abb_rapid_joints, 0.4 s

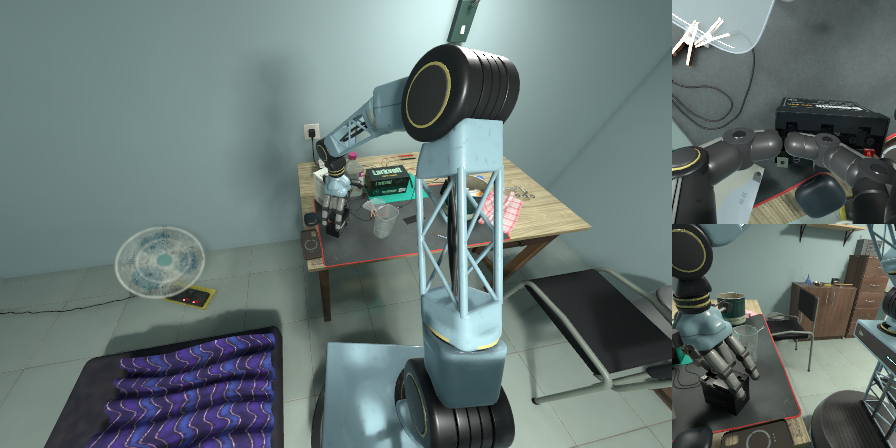R joints -6 34 20 98 -24 55 -117, 702 199 840, 1 -16 -99, -90 42 -7, 1, tips 0 -14 158, 30 109 169, 0 10 160, -30 108 169. Torso joints 347. Base. Head 2 48. Camera 19 206 1497, 67 2 -74, 3 -100 0
MoveAbsJ [-5.9,34.4,20.3,98.0,-24.2,55.2,-116.6], vmax, fine, tool0;
g_MoveTo 1.2;
Set_thumb [0.0,-14.0,158.4];
Set_index [30.3,108.6,168.8];
Set_middle [0.0,10.5,160.3];
Set_ring [-30.3,107.9,169.0];
Set_torso [347.1];
Set_base [0.0,0.0,0.0];
Set_head [1.9,48.1];

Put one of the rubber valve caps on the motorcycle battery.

MoveAbsJ [-5.7,34.3,20.3,98.2,-24.3,55.0,-116.7], vmax, fine, tool0;
g_MoveTo 0.4;
Set_thumb [0.0,-11.2,156.9];
Set_index [30.3,108.6,169.5];
Set_middle [0.0,6.6,158.8];
Set_ring [-30.3,108.0,169.0];
Set_base [-0.1,0.0,0.0];
Set_head [2.0,48.1];
